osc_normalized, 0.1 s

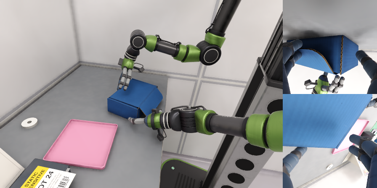R 467 75 110, -5 64 -77, -59 60 54, 79, tips 0 -53 145, 12 44 147, -12 43 147. L 317 142 40, 70 -51 -49, 60 80 3, 101, tips 0 59 145, 12 -58 147, -12 -61 146. Base. Camera 108 674 512, 33 -78 -53, -91 -42 6

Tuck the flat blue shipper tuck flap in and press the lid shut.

[0.000, 0.000, 0.000, 0.000, 0.000, 0.000, -0.19, 0.000, 0.013, 0.000, 0.000, 0.000, 0.000, 0.000, 0.000, 0.000, 0.017, -0.004, 0.051, 0.000, 0.000, 0.000, -0.58, 0.000, 0.000, 0.000, 0.000, 0.000, 0.000, 0.000, 0.000, 0.000, 0.000, 0.000, 0.000]
